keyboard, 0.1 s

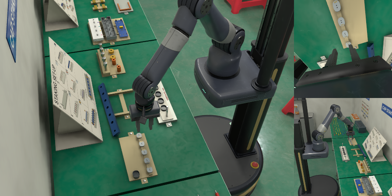R -11 1045 874, -1 100 0, -97 -1 -23, 39. Base. Camera 1925, 0 71 71, 100 0 0

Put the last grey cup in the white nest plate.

> a4 s23
